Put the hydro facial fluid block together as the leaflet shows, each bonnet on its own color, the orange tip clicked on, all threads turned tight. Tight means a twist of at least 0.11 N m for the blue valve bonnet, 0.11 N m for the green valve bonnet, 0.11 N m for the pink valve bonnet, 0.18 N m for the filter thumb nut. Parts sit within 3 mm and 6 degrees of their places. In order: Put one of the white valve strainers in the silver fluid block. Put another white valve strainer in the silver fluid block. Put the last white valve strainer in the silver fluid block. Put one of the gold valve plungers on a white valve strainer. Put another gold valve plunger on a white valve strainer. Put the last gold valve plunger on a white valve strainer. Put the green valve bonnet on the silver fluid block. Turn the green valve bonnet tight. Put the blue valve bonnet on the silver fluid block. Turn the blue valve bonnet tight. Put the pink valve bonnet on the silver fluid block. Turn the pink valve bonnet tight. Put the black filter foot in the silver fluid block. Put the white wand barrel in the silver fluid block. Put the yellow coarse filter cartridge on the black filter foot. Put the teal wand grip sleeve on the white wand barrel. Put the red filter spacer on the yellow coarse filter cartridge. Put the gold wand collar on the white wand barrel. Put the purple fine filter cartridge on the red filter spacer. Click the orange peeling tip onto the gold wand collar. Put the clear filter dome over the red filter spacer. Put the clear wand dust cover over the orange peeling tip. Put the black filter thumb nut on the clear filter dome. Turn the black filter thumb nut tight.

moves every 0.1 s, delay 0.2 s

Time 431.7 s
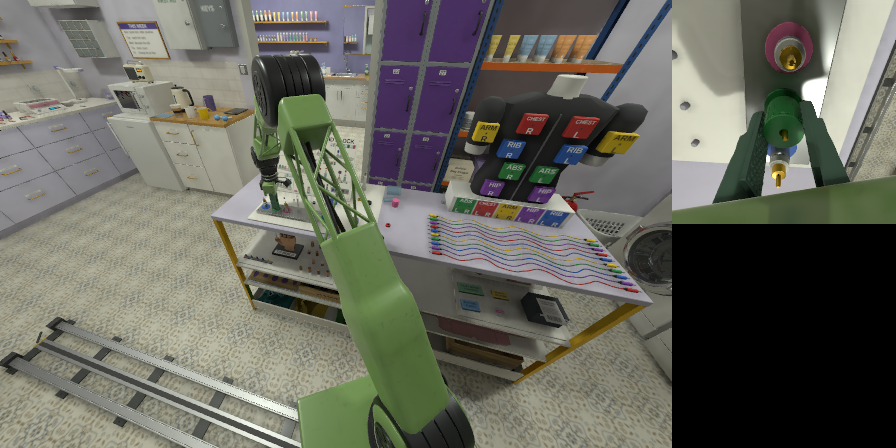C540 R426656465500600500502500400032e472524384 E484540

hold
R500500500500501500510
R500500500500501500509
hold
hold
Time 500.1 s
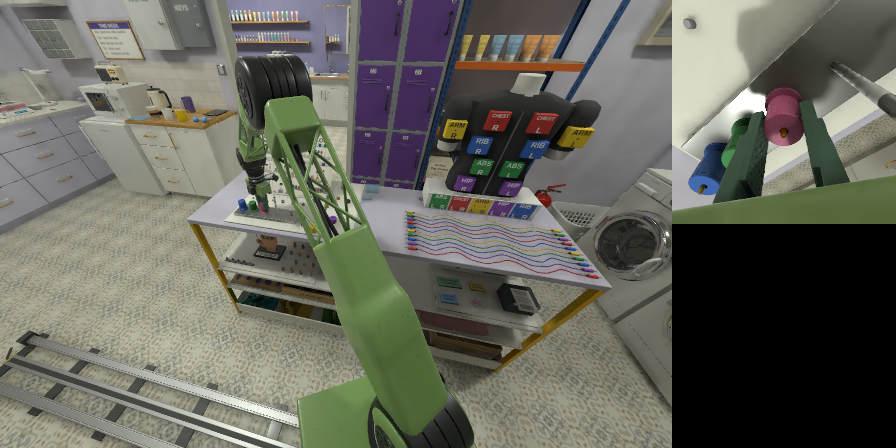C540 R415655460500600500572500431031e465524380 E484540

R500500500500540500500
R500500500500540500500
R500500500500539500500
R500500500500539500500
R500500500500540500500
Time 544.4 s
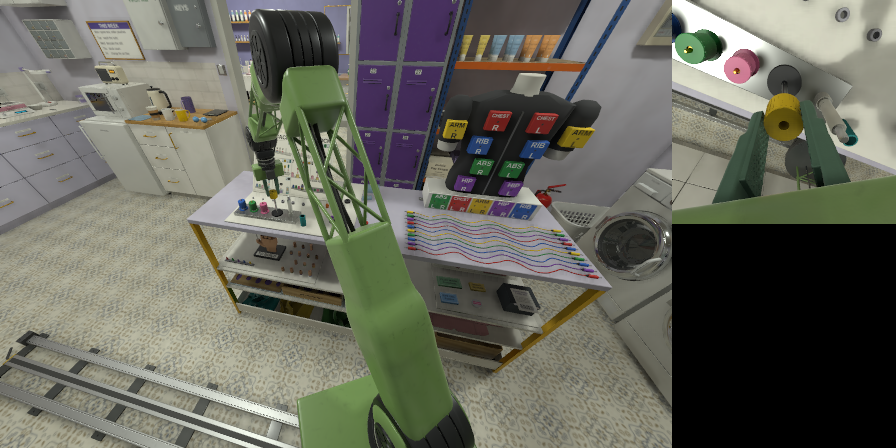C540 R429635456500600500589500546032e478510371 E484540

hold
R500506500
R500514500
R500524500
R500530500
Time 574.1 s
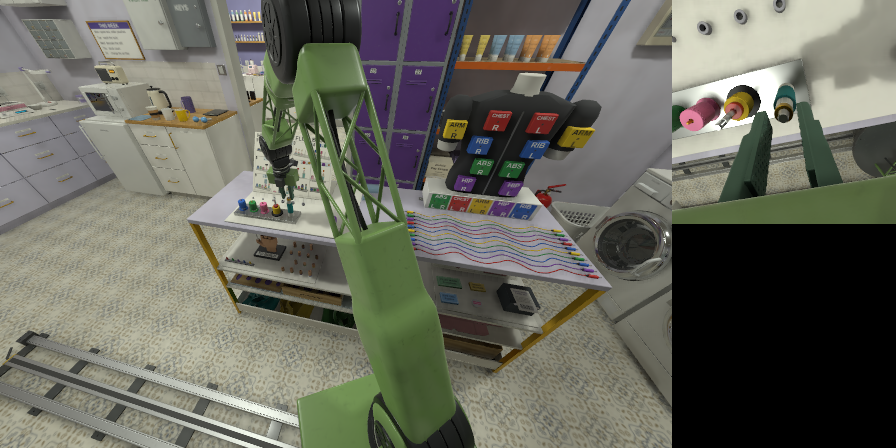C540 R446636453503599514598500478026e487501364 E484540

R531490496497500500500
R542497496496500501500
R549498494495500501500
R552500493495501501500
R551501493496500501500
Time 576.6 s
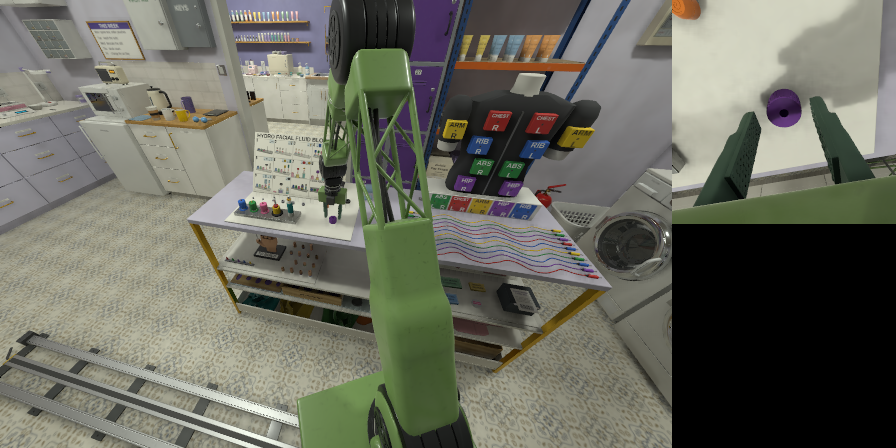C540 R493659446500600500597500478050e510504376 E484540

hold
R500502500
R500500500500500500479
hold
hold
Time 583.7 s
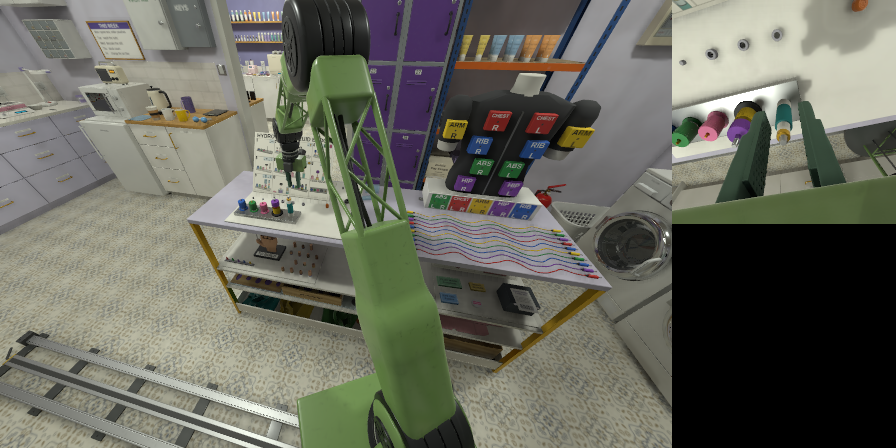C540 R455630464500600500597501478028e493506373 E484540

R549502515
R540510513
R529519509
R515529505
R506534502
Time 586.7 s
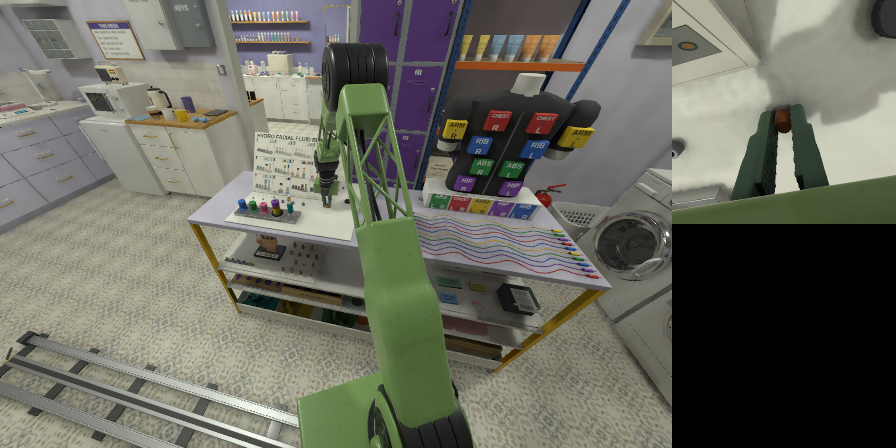C540 R486664474500600500597500478015e506520393 E484540

R496482498
R490473494
R480469489
R470470484
R464471481
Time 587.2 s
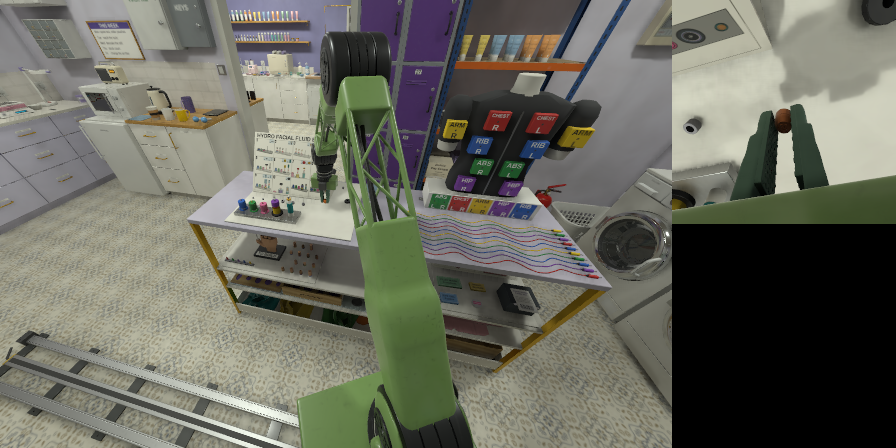C540 R483655472500600500597500478015e505516389 E484540

R463470479
R462471479
R462471479
R463472481
R466474482
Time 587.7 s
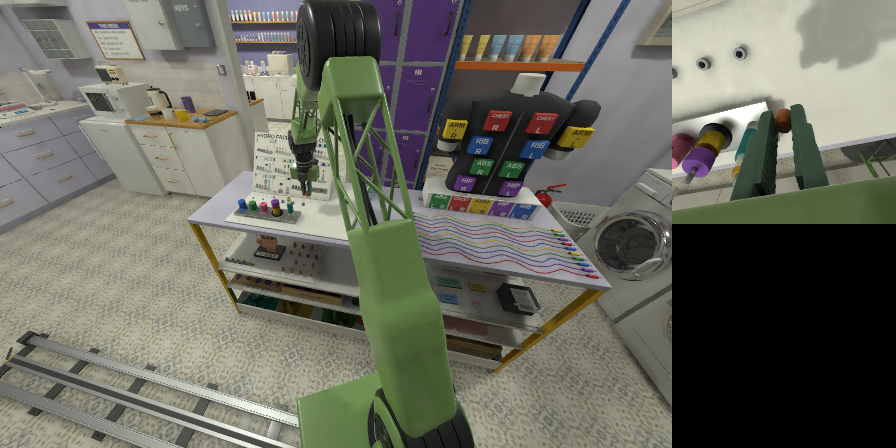C540 R463639461500600500597500478015e497506376 E484540

R471482485
R479492488
R487504493
R494511497
R498510499
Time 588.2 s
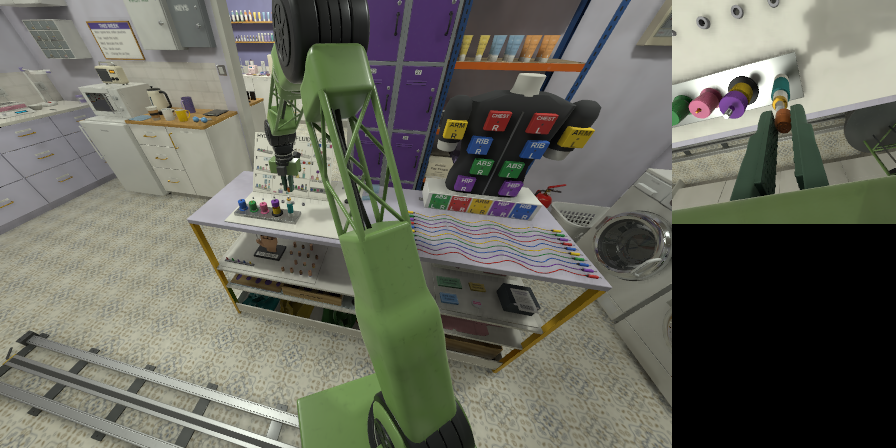C540 R447629453500600500597500478015e490501366 E484540

R500505500
hold
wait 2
R499503501
R499506501
R499506500
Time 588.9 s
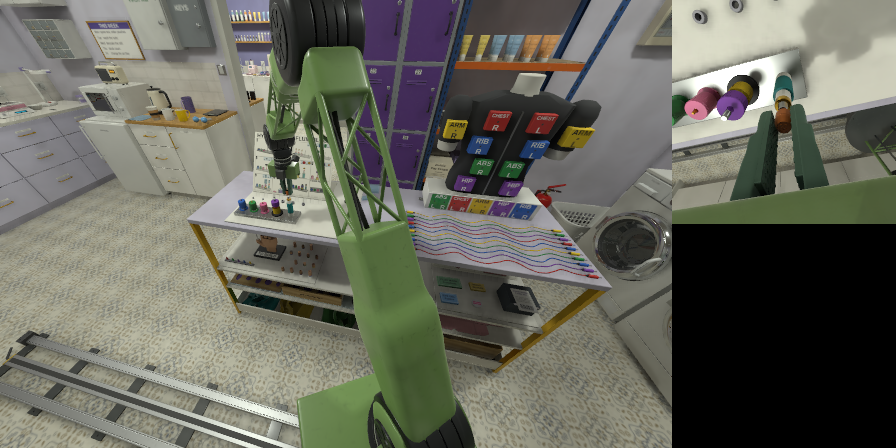C540 R446632452500600500597500478015e488503367 E484540

R500503499
hold
R501501500
R501501501
R500501501
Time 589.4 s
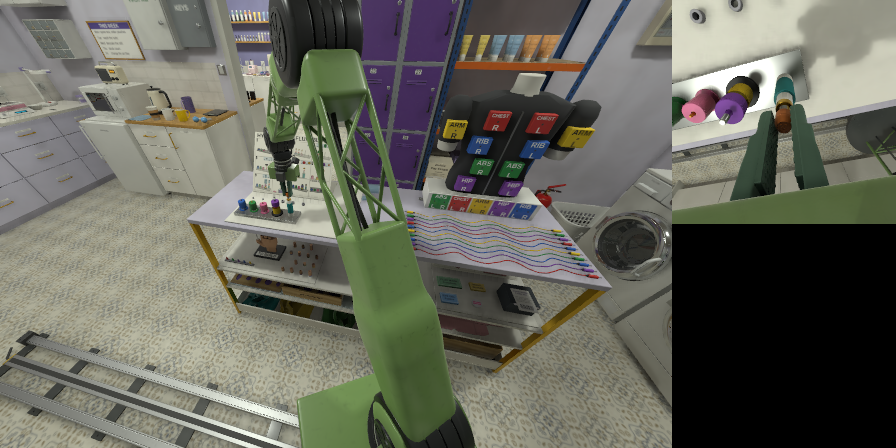C540 R446635452500600500597500478015e488503368 E484540

hold
R499501499
R499502500
R500503500
hold
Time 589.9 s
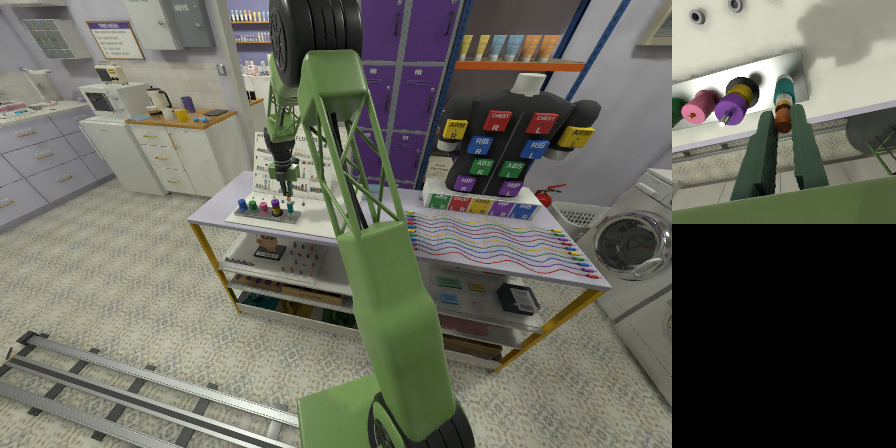C540 R446635453500600500597500478015e488504368 E484540

hold
hold
R500503500
R500505500
R500507500
R500508500
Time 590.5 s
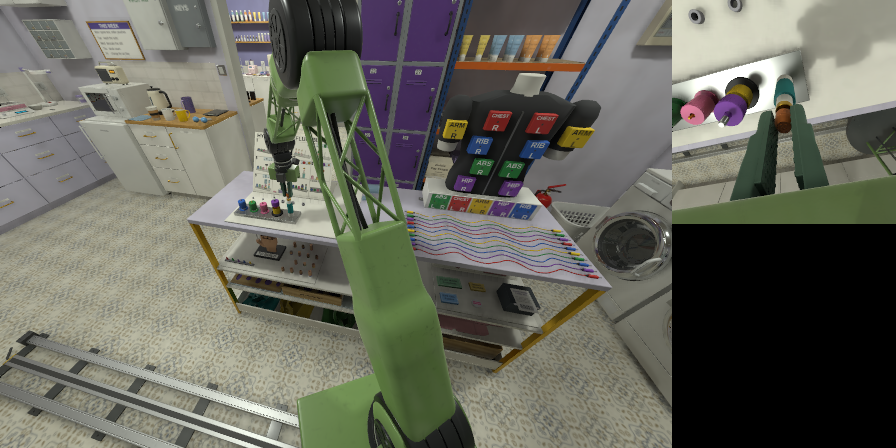C540 R446636453500600500597500478015e487504368 E484540

R500510500
R500510500
R500507500
hold
hold
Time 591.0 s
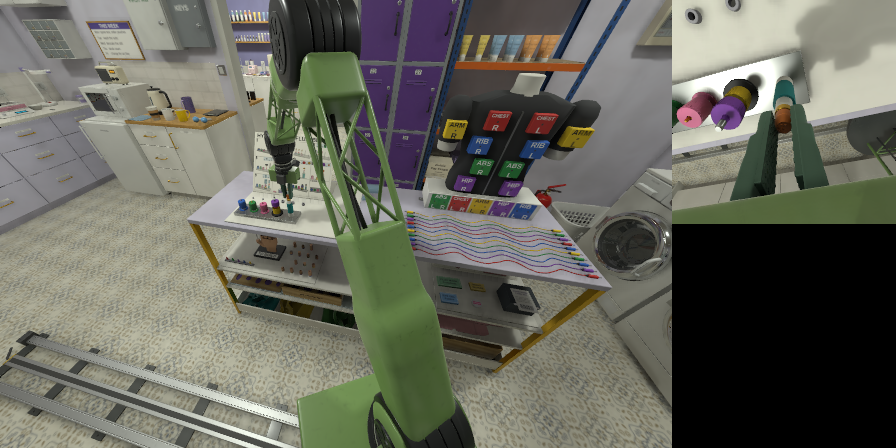C540 R446637453500600500597500478015e487505369 E484540

R500504500
R500501500
R500498500
R500496500
R500496500
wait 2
R500502500
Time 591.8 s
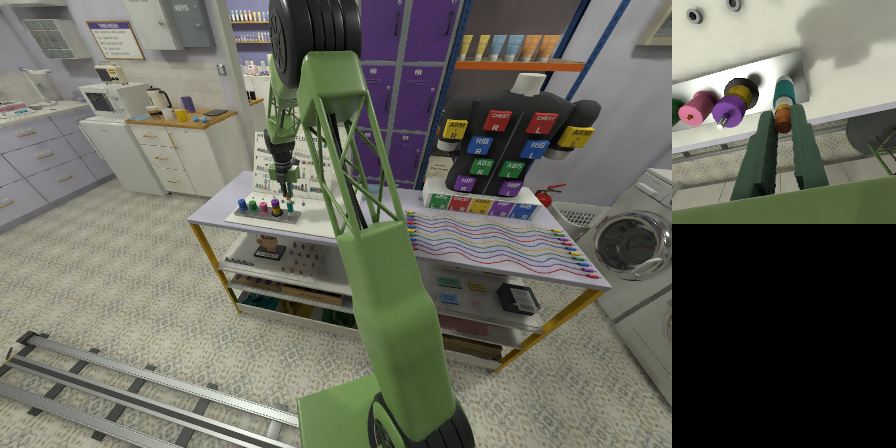C540 R446636453500600500597500478015e487504369 E484540

R500503500
R500503500
R500502500500500500510
R500502500500500500509
hold
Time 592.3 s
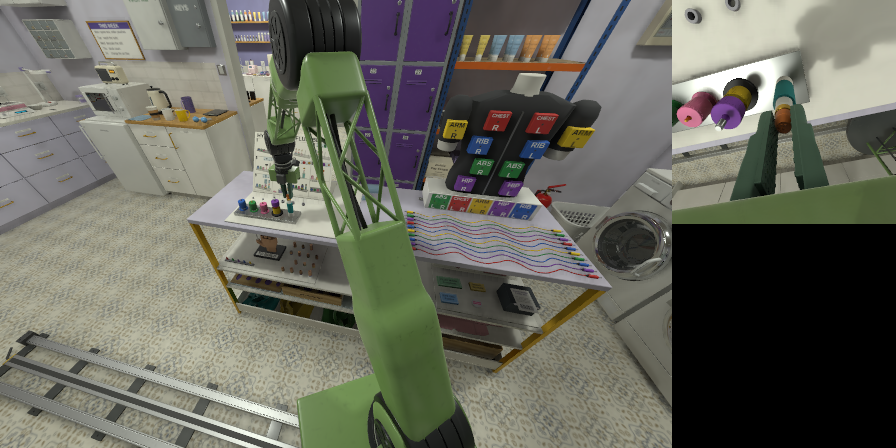C540 R446637453500600500597500478015e487504369 E484540

R500500500
R500499500
R500493500
R500487500
R502479501
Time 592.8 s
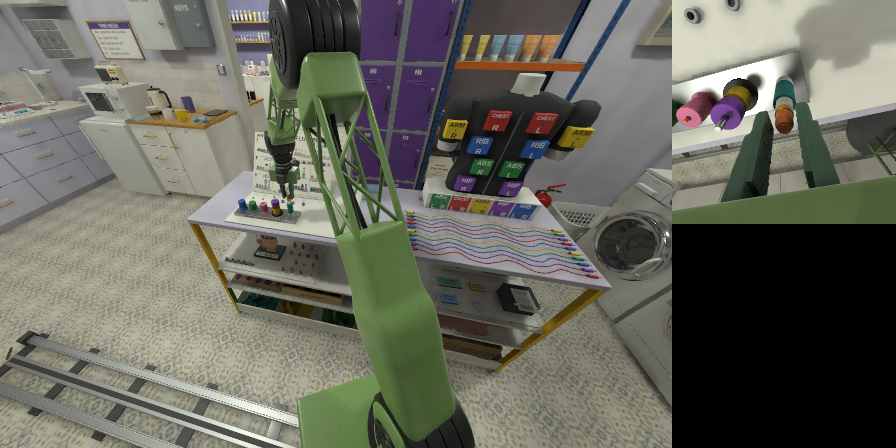C540 R446637452500600500597500478024e487504369 E484540

R505476501500499500538
R509482502501496500500
R511493503501492500500
R513500504502488500500
R515502505504483501500
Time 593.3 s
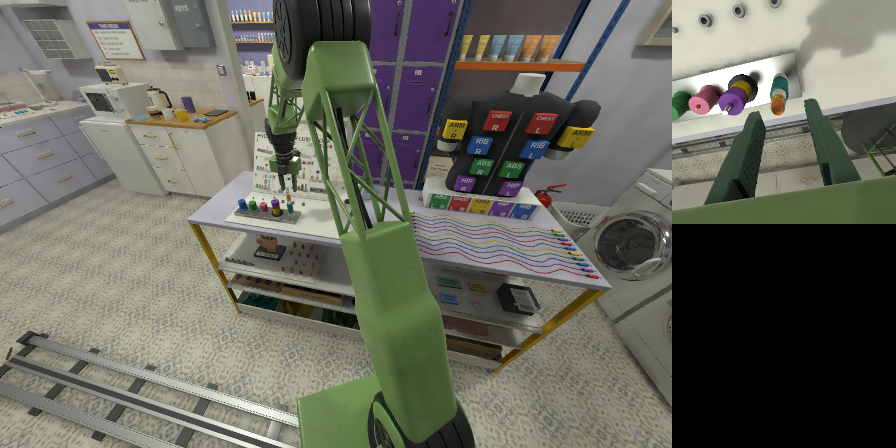C540 R449627453500600501598500482047e490501365 E484540

R523505507505477501500
R531510509505472500500
R534510510506471501500
R533509509506472501500
R531509508505473501500
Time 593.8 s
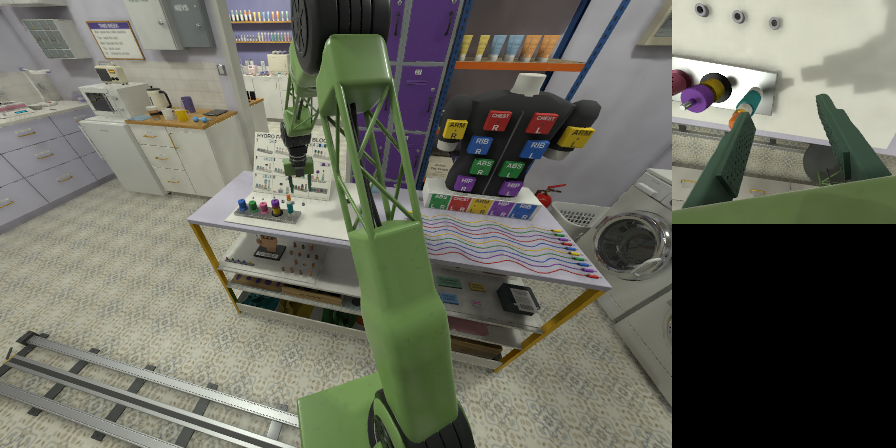C540 R462630457496600508597501524062e497499365 E484540

R528509508504474502500
R527508507504476502500
R526507507504477502500
R525507506503477503500
R525507506503477503500
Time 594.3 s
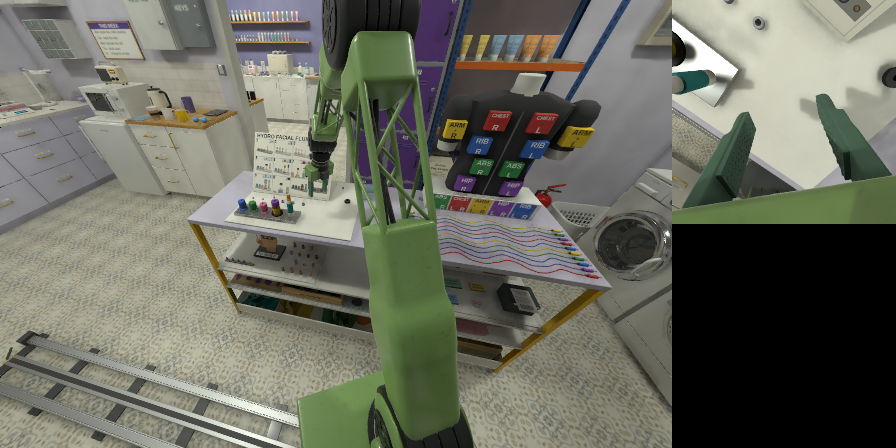C540 R478635461487598513574501567062e508498367 E484540

R524507505503478503500
R524508505502477504500
R526508505502476504500
R527508505502476504500
R528507505501474505500
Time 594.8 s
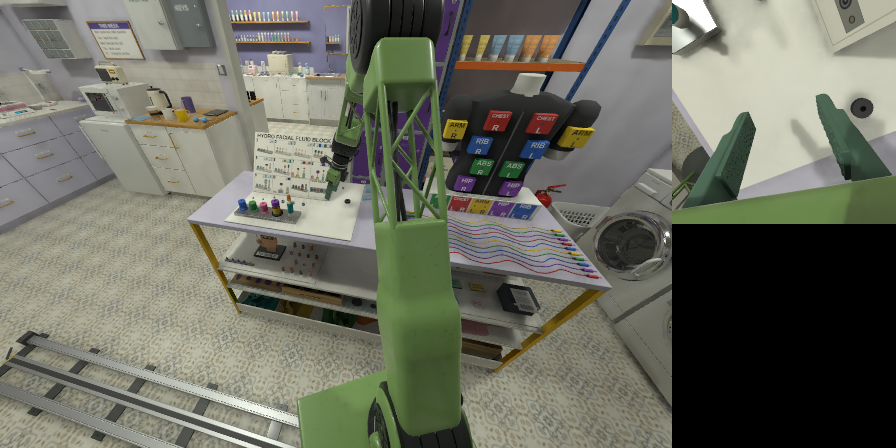C540 R492639464475596510538501593062e519500372 E484540

R531509505499472505500
R533510504499471505500
R533509504499471506500
R533509504499471506500
R532510504499472505500
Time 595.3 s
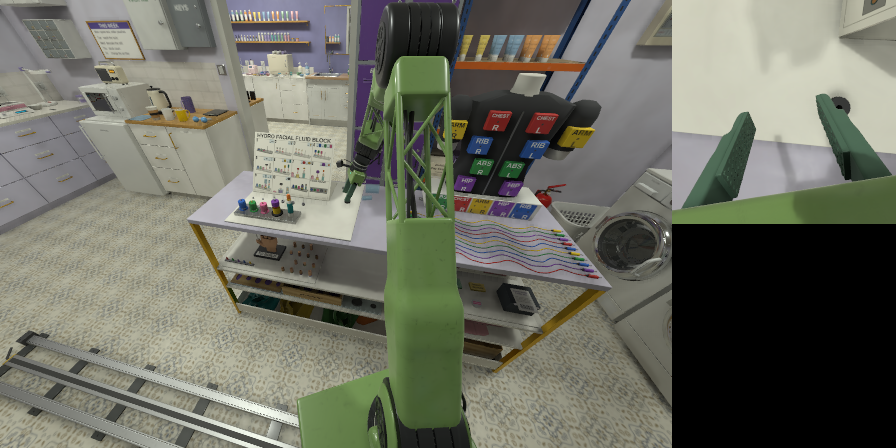C540 R509644467464593494487501599062e532507383 E484540

R526507503499478504500
R517505502499486503500
R508502501500493501500
hold
hold
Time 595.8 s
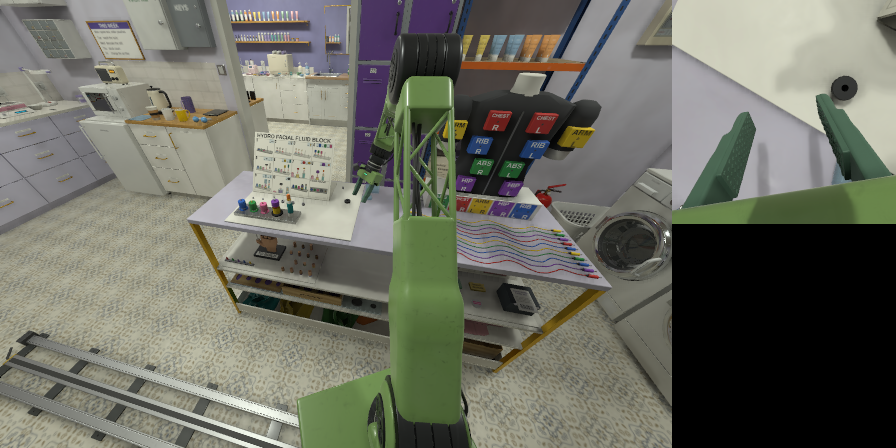C540 R522647468462590477449500586062e541516393 E484540

R500500500500500500500
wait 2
B502502498
B504507494
B507514489
B511520484
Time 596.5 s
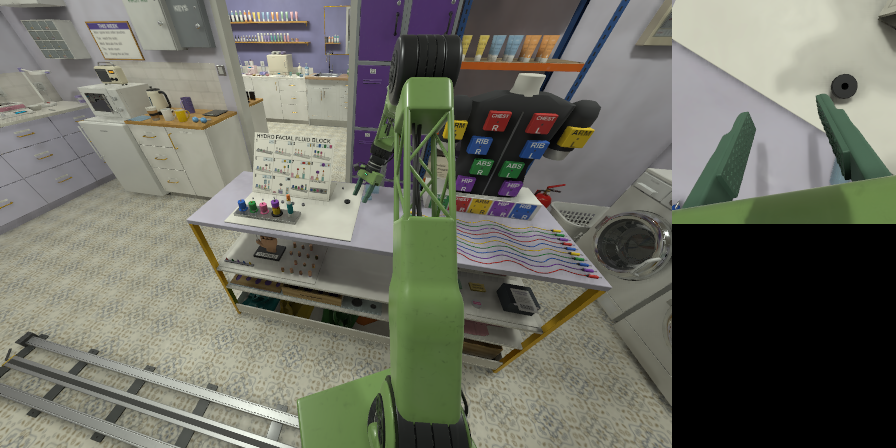C540 R523648468463590477448500585062e541517393 E484540

B513526479
B515531475
B518536471
B519542467
B520547464
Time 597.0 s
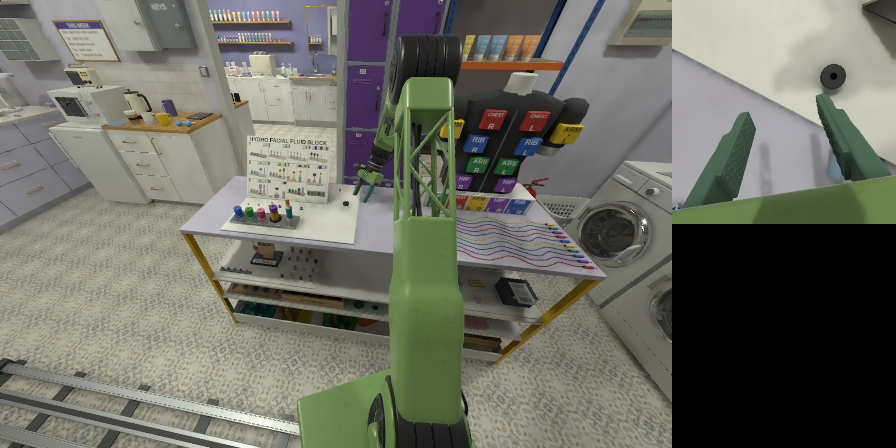C540 R523647469463590477448500585062e542517393 E484540

B521552461
B520556458
B519560456
B518562455
B517564454
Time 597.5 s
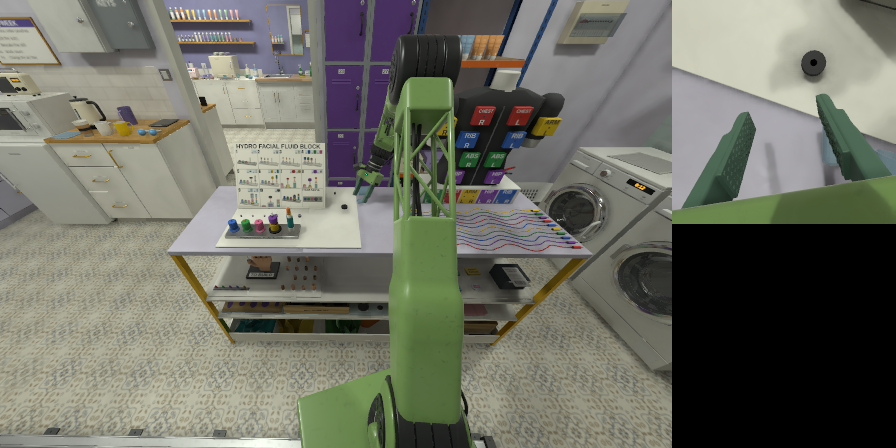C540 R522647469463590477448500585062e543517394 E484540

B514565454
B511566454
B509565454
B507564455
B504561457
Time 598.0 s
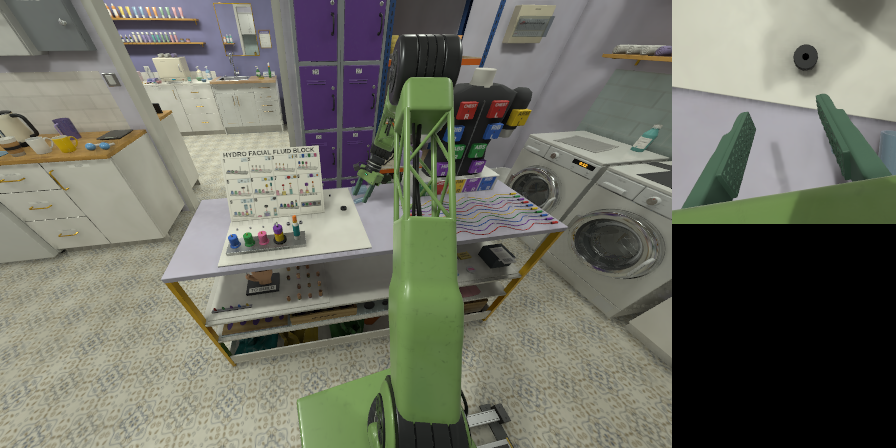C540 R523647469463590477448500585062e543517394 E484540

B502558460
B500553462
B499548465
B498543469
B496538473
